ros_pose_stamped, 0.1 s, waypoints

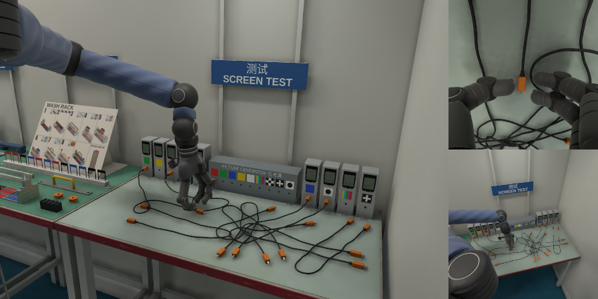R 430 -632 27, -2 -14 -99, 79 -61 7, 23, tips 0 -23 159, 15 22 160, -15 22 160. Base. Camera -601 -590 543, 95 -12 -30, -12 -99 2
pose: {position: {x: 0.4301, y: -0.6323, z: 0.0272}, orientation: {x: 0.896, y: 0.438, z: -0.039, w: 0.058}}
gripper: {position: 0.0226}
thumb: {thumb_x: 0.0000, thumb_y: -0.0231, thumb_z: 0.1585}
index: {index_x: 0.0152, index_y: 0.0219, index_z: 0.1602}
middle: {middle_x: -0.0152, middle_y: 0.0219, middle_z: 0.1602}
base: {forward: 0.0000, left: 0.0000, turn_left: 0.000}

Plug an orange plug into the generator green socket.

pose: {position: {x: 0.4295, y: -0.6318, z: 0.0157}, orientation: {x: 0.897, y: 0.437, z: -0.038, w: 0.055}}
gripper: {position: 0.0128}
thumb: {thumb_x: 0.0000, thumb_y: -0.0187, thumb_z: 0.1585}
index: {index_x: 0.0152, index_y: 0.0175, index_z: 0.1602}
middle: {middle_x: -0.0152, middle_y: 0.0175, middle_z: 0.1602}
base: {forward: 0.0000, left: 0.0000, turn_left: 0.001}
